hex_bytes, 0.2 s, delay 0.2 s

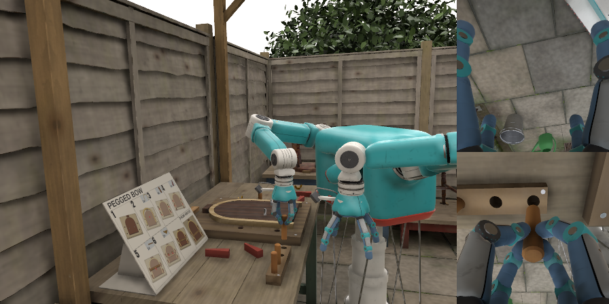R 174 430 1197, 0 100 0, 90 1 44, 12, tips 0 -13 122, 13 0 122, 0 13 121, -12 0 122. L 286 371 861, 0 100 0, -26 0 96, 126, tips 0 73 123, 73 0 123, 0 -73 123, -73 0 123. Base. Camera 557, -1 15 99, 100 4 0

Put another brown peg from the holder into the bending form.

7FD7FB7E5800800800FFF800800800800800800800800800800800800800800800800800800000800800800800800800800800800800800800800800800
